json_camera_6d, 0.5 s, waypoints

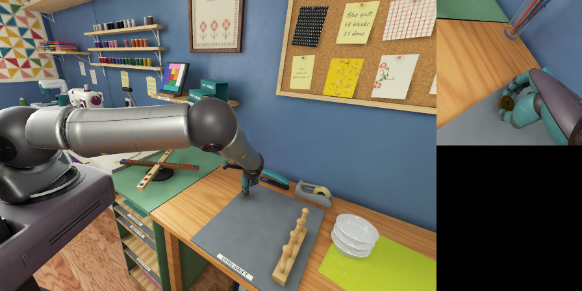R 119 201 866, -2 92 40, 16 -39 91, 24, tips 15 25 124, 24 64 126, 6 66 125, -10 40 61, -21 40 55. Base. Camera 1328, 2 -91 -40
{"arm": {"position": [0.119, 0.201, 0.866], "rotation": [-0.987, -0.078, 0.137, 0.157, -0.392, 0.907], "gripper": 0.024, "thumb": [0.015, 0.025, 0.124], "index": [0.024, 0.064, 0.126], "middle": [0.006, 0.066, 0.125], "ring": [-0.010, 0.040, 0.061], "little": [-0.021, 0.040, 0.055]}, "base": [0.000, 0.000, 0.000]}

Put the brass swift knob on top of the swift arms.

{"arm": {"position": [0.120, 0.169, 0.851], "rotation": [-0.987, -0.079, 0.138, 0.158, -0.392, 0.907], "gripper": 0.010, "thumb": [0.017, 0.044, 0.119], "index": [0.022, 0.054, 0.123], "middle": [0.005, 0.057, 0.122], "ring": [-0.010, 0.041, 0.056], "little": [-0.021, 0.041, 0.052]}, "base": [0.000, 0.000, 0.000]}
